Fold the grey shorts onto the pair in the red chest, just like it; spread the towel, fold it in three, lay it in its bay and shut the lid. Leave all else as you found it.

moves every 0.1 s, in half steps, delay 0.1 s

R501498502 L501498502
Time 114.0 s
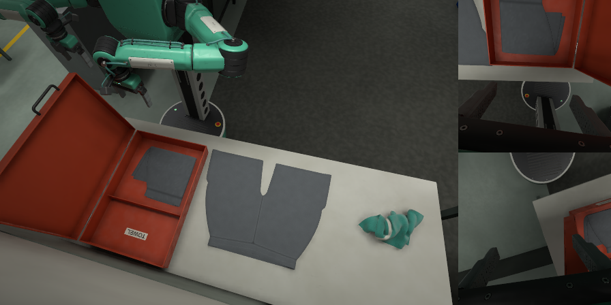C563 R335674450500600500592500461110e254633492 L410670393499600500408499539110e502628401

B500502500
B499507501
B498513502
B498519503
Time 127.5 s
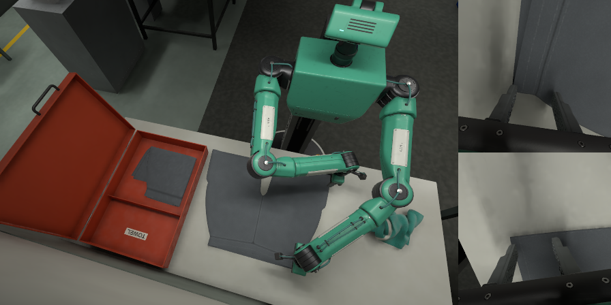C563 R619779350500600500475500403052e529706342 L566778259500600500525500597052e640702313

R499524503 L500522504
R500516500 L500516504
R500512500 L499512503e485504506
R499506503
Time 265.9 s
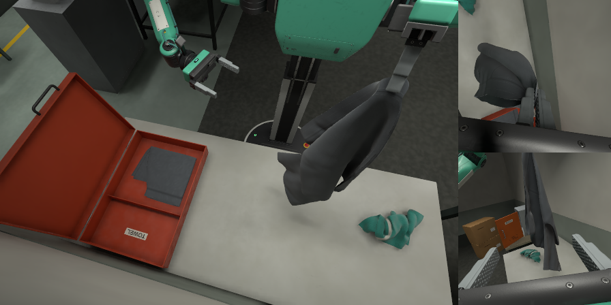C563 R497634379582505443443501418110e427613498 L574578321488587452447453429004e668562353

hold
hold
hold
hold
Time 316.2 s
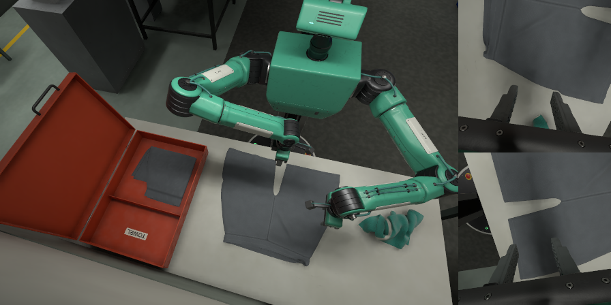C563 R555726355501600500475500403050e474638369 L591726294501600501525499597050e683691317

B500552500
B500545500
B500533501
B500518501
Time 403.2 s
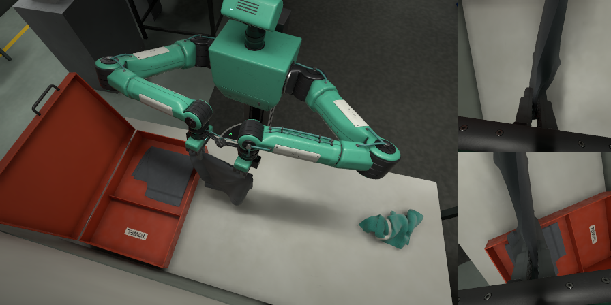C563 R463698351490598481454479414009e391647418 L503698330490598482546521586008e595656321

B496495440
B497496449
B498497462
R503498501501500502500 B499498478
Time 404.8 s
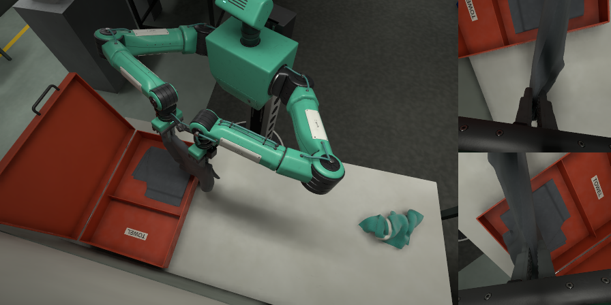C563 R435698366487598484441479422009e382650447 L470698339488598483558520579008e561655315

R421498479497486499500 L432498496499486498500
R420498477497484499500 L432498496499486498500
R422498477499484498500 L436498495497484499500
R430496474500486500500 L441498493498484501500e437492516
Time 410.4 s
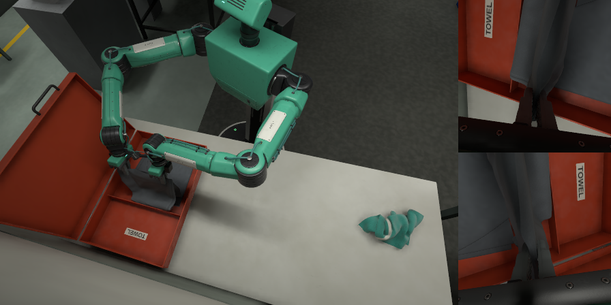C563 R382738348492595469476468409010e372678458 L425738337492595469524532592008e516671325

R510512531498500501500 L512512530498500501500
R511512528498500501500 L511512528
R511512528496500501500 L511512528496500501500
R512512530 L511512528
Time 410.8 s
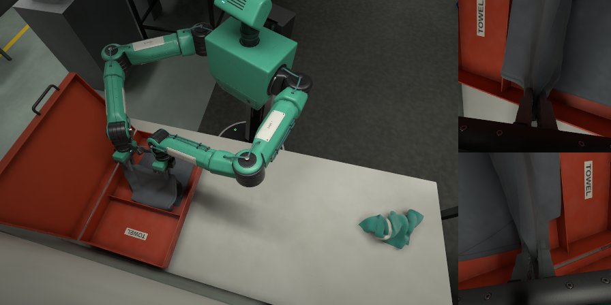C563 R383741354491594467476466409010e371679463 L426741342492594467524534591008e515672325

R510510531498500501500 L510512531496500501500e488502507
R509510529496498501500 L509512529496498501500e490500506
R509512529496498501500 L511510528496500501500
R512512530496500501500 L511510528496500501500
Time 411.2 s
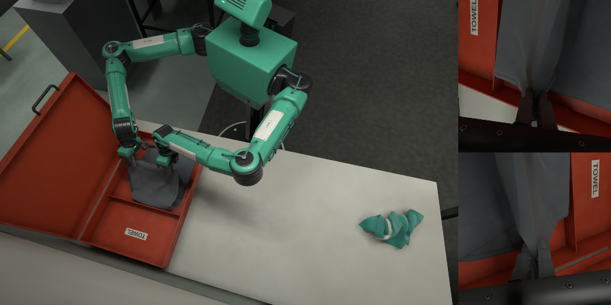C563 R385745361491593464477463410010e369681471 L428745349491593464523537590008e513672326

R510508526 L510508526
R508506520498500501500 L509508522498500501500
R508504514 L508506514498500501500
R506502510498500501500 L506502510
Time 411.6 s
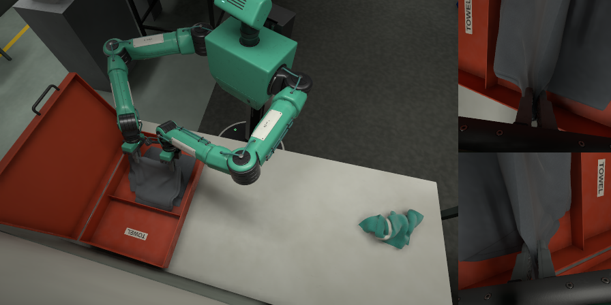C563 R386747365490592463477461411010e368682475 L429747354491592462523539589008e511673327

R505500507
L503498503
hold
hold
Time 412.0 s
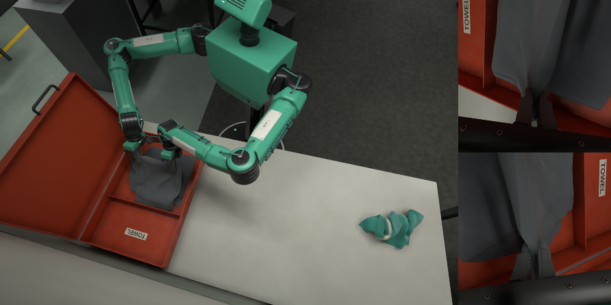C563 R387748367490592462477461411010e368683477 L430747355491592462523539589008e511674327

hold
R502498506 L504500505498500501500
R504500511 L504500511
R504502516498500501500 L504502516498500501500
R505502519 L505504519498500501500
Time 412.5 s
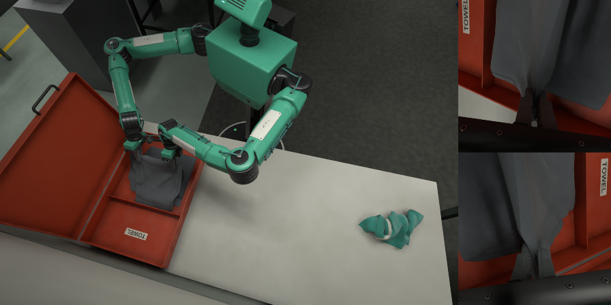C563 R387748368490592462477460411010e368683478 L430748357490592461523540589008e510674328

R505506524498500501500 L508506525498500501500
R505508528496500501500 L506508528496500501500
R507510529e499504524 L506512528496500501500
R506510528498500501500e499500520 L506512528496500501500
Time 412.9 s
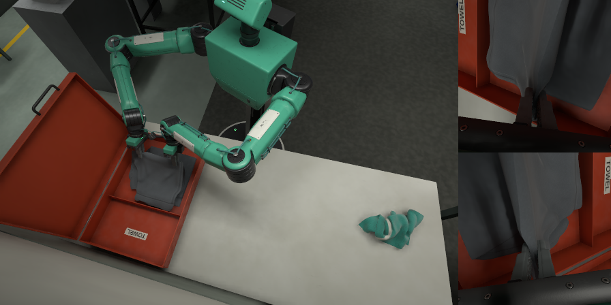C563 R387750374489591460477458412010e367684485 L431750363490591459523542588008e507675330

R508512525498500501500 L508512525
R508514525496500501500 L508514525498500501500
R509516522 L509516522496500501500e487506510
R509516522496500501500 L509518522496500501500e484506513
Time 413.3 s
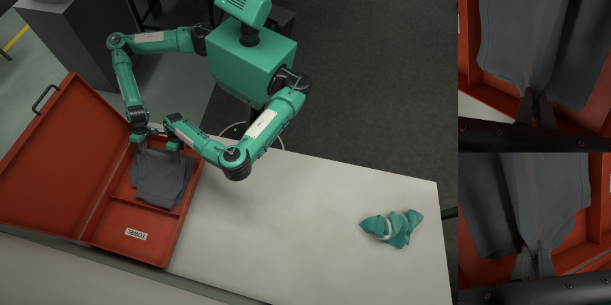C563 R388754379489590458477456413010e367685489 L431754368489590458523544587008e504677332

R508518520 L508518520496500501500
R508520520496498501500 L508520520496500501500
R507520519 L507522519496500501500
R509524518496500500500 L509524518496500501500
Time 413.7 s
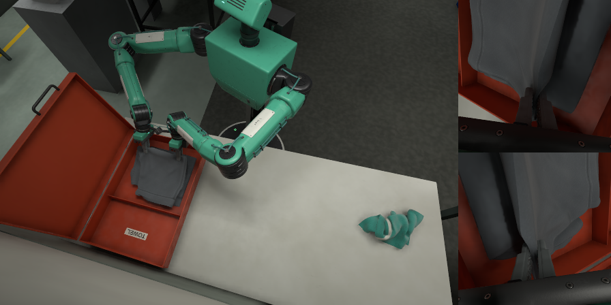C563 R389758384488589456478454414010e367687493 L432758372488589455522547586008e501679334

R507524517 L507524517496500501500
R507524517496500501500 L506524515496500501500
R507524512 L508526514
R507524512498500501500 L507524512498500501500
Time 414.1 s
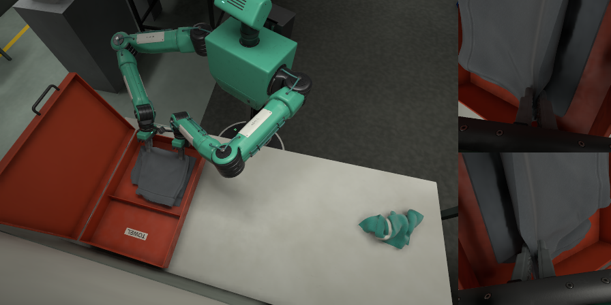C563 R390764387488587453478452415010e368690497 L433764375488587452522549584008e498683337

R506520509498500501500 L506522509
R505518507498500501500e501504502 L505520507498500501500
R502514506 L504514505
R504508505 L503508503
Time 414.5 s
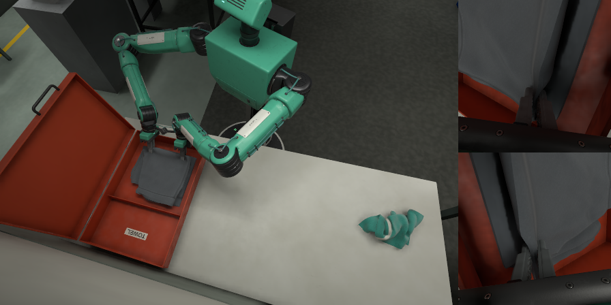C563 R391769389488587452478450416010e368693499 L434770377488586451522550584008e496687339

R503504503 L503504501
R503500501 L503500501
hold
hold
R505498502 L505498502
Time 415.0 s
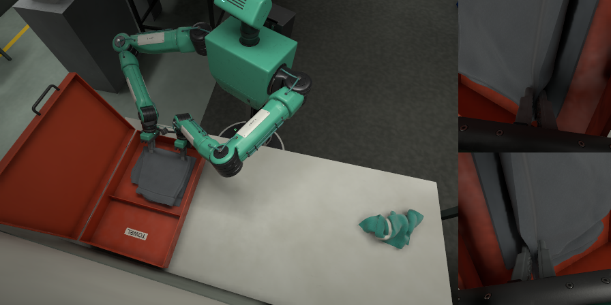C563 R391770389488587452478450416010e368693499 L434770378488587451522550584008e496687339

R508498503 L506500504503500501500
R508500505502500499500 L508502505
R511500506504500500500 L511502506504500499500
R514502509506500500500 L514502508504500499500
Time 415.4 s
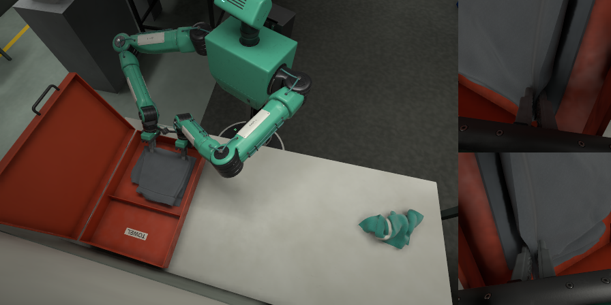C563 R392771390488587453478451415010e368693499 L435771378487587453522549584008e497688338

R515502511 L514500509506500500500
R514502509504500499500 L514500509506500500500
R514502508504500499500 L514502508
R511500506504500500500 L511502506502500499500
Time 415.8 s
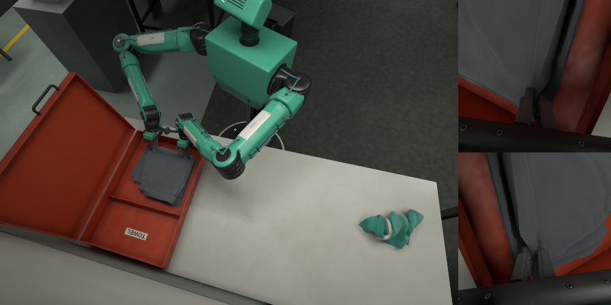C563 R395772392489589456477455414010e368693498 L438772380488589456523545586008e498689337

R508500505 L508500503504500499500
L505498502
hold
hold
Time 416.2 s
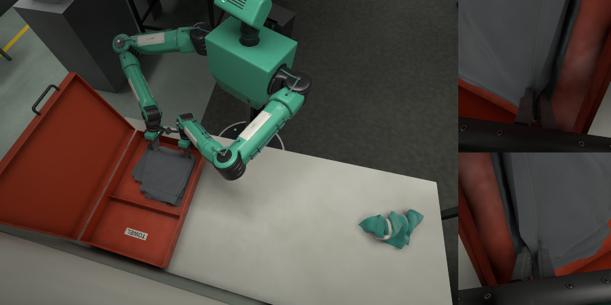C563 R395772392488590457477456413010e368694498 L438772381489590458523544587008e499689337

hold
L503498501
hold
R504498499
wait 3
R503500501500500500526 L503498501500500500528
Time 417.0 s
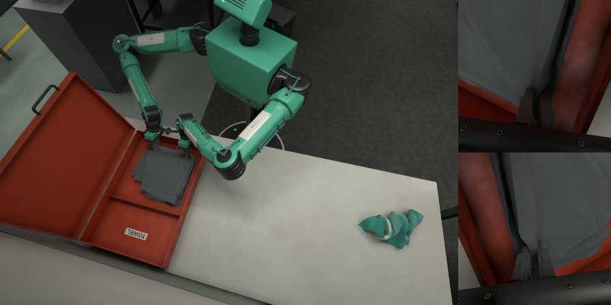C563 R395772392488590457477456413010e368694497 L438772381489590458523544587008e499689337

hold
R502498499
hold
hold
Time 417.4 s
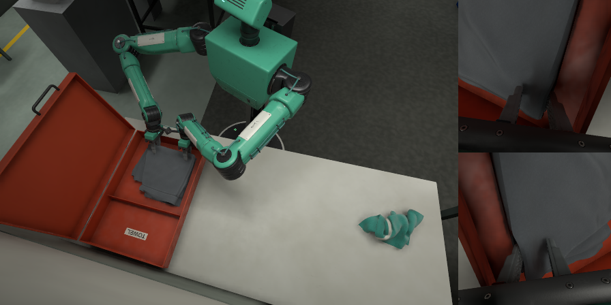C563 R395772392488590457477456413036e368694497 L438772381489590458523544587036e499689337

hold
R503494503 L503496501
R504490505 L504492505
R505486507 L505486507
R505480507 L506480509
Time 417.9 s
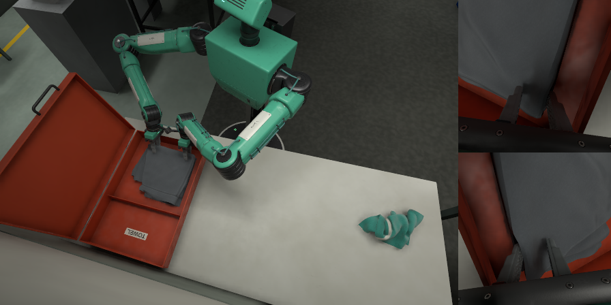C563 R396771393488590457477456413036e368693498 L439771382489590458523544587036e499689337

R504474509 L506472510e493482505
R505468513502500499500 L505468513498498501500
R506462515 L505464513500498500500
R508458514504498499500 L506460510504498500500
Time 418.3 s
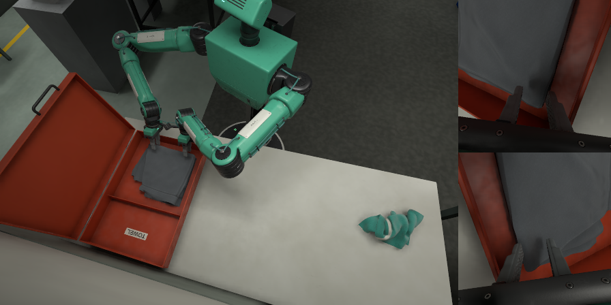C563 R396764396489590458477456413036e368690502 L439764385489590458522544587036e498685337

R510456515508496499500e498474505 L510456509508498499500
R513454516512496497500e497470499 L513454510512496497500
R517450517514496499500e497470493 L516450509514494499500
R521444515516494498500 L519444505514494499500
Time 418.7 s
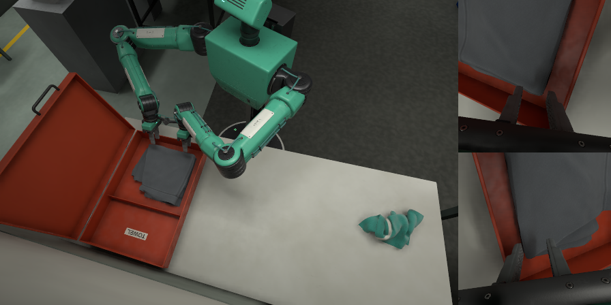C563 R399754399491593465479464409036e368684502 L441754387491593465520536591036e501681334

R525440516516494498500 L524440506514494497500
R526438518514496499500 L526438505514496497500
R525442516514496499500 L523444504514496499500
R521450511512496497500 L520452503512496497500e524478484
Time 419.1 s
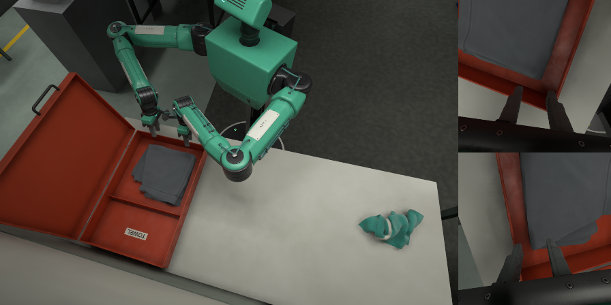C563 R404741403494597475482475405036e368678500 L446741388493597475517525595036e507676330

R518462508508498499500e498480490 L515464500507498497500
R514472508506498500500 L511472502504498500500
R508484503 L507484502
hold
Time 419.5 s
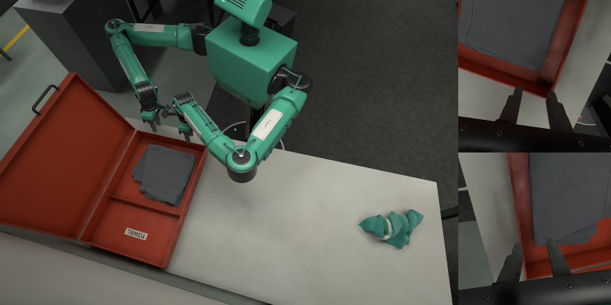C563 R406735404495598480484479404036e368675498 L448735388494598479516521596036e510673328

hold
hold
hold
B499504502
